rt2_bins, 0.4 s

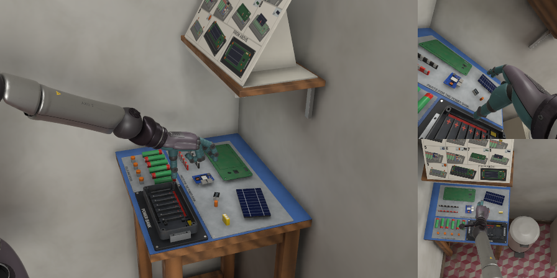R 621 -22 111, 30 -10 -95, 91 -27 32, 96, tips 15 -12 123, 23 106 124, 6 106 125, -10 40 66, -21 39 60. Base. Camera -9 -928 771, 53 71 -47, 80 -60 0

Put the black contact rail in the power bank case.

0 124 141 123 132 136 125 0 128 128 128 128 128 128 128 128 128 128 128 128 128 128 128 128 128 128
